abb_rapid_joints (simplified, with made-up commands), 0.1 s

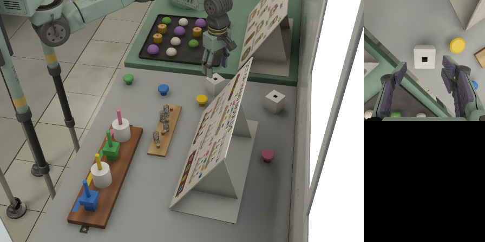R joints -43 101 83 79 80 98 2, 812 25 107, 0 0 -100, -64 -77 0, 67. Torso joints 606. Base. Camera 992 -1255 1081, -17 70 -69, 98 21 -2
MoveAbsJ [-42.9,100.6,83.4,79.0,80.5,98.3,2.3], v10, fine, tool0;
g_MoveTo 67.4;
Set_torso [606.1];
Set_base [0.0,0.0,0.0];

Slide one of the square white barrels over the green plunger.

MoveAbsJ [-43.0,100.5,83.5,79.4,80.8,98.0,2.1], v20, fine, tool0;
